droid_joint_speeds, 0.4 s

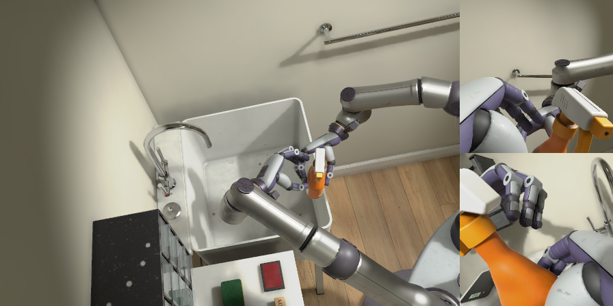R joints -17 31 84 60 52 -30, 481 72 550, -42 78 -46, 85 51 9, 44, tips 16 18 137, 25 79 138, 6 80 138, -14 80 134. L joints -4 39 36 50 102 -26, 496 106 642, -53 -55 -65, -55 80 -24, 60, tips 17 -13 136, 26 -90 138, 6 -89 138, -15 -90 134. Camera 104 646 1864, 42 -33 -84, -79 -58 -16

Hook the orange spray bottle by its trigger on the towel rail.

[0.11, -0.21, 0.10, 0.07, -0.24, 0.07, 0.72, 0.000, 0.000, 0.000, 0.000, 0.000, 0.000, 0.000, 0.000, 0.000, 0.000, 0.000, 0.000, 0.20, 0.02, -0.05, 0.07, -0.07, -0.01, 0.43, 0.000, 0.000, 0.000, 0.000, 0.000, 0.000, 0.000, 0.000, 0.000, 0.000, 0.000, 0.000]
